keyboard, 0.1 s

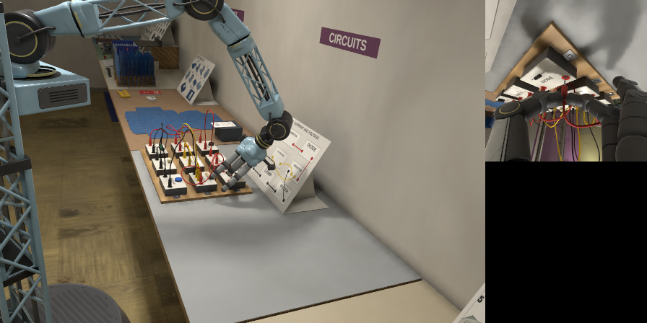R 8 625 1367, -54 79 29, -41 5 -91, 4, tips 0 -17 158, 30 93 177, 0 9 161, -30 93 177. Base. Camera 712, 3 39 92, 100 -8 0

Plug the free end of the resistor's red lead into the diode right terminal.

> f1 w1 j3 x4
